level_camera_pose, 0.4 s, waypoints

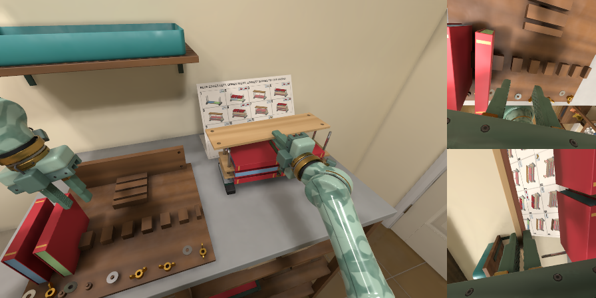R 154 306 466, -31 0 95, -1 100 0, 7. L -329 347 273, 23 97 1, 94 -22 26, 35. Base. Head 18 37. Camera 510, 0 60 80, 100 0 0
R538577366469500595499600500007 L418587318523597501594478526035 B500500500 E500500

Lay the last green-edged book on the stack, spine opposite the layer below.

R547579372478500598499600500000 L406585312500600498596500529035 E501500
